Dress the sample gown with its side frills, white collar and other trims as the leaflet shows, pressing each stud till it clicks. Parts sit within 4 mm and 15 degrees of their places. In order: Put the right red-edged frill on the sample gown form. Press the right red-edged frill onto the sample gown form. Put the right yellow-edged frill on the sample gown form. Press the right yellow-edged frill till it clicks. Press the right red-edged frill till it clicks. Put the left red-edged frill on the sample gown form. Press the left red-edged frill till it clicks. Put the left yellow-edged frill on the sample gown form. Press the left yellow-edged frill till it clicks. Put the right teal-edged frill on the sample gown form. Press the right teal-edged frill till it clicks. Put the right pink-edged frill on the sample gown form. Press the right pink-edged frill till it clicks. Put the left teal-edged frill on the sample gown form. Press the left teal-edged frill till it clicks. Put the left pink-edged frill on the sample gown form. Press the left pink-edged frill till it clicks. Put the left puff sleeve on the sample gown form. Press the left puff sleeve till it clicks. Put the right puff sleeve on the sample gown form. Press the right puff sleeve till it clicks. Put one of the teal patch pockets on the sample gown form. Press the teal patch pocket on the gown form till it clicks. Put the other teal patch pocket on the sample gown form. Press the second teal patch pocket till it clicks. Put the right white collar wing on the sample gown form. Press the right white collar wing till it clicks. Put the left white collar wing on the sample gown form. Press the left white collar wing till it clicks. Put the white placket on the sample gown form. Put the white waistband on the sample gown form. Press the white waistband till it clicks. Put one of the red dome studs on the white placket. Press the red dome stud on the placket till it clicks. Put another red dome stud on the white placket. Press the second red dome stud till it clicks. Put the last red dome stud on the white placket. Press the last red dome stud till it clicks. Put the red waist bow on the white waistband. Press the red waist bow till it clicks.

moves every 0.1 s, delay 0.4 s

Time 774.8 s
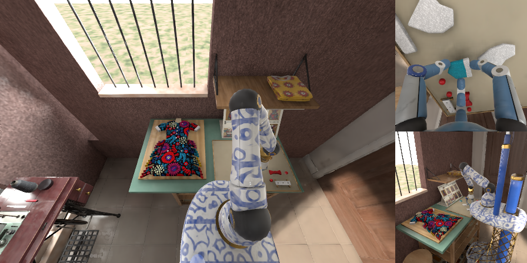C551 R585695335502600501569498573043t500468646i524514646m476514646e536567334 E500552

R440495517
R440495517e458500477
R440496517500501500500e459503477
R440496517e462505476
R440495517e466506477
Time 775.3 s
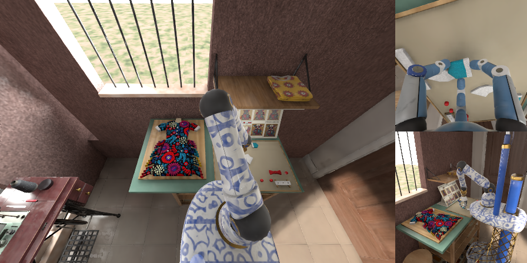C551 R557692343501600500569499573043t500468646i524514646m476514646e512562325 E500552

R440495517e468509477
R439496517e471511479
R441496517500501501500e474513481
R440495517e476514483
R441496516e479515486
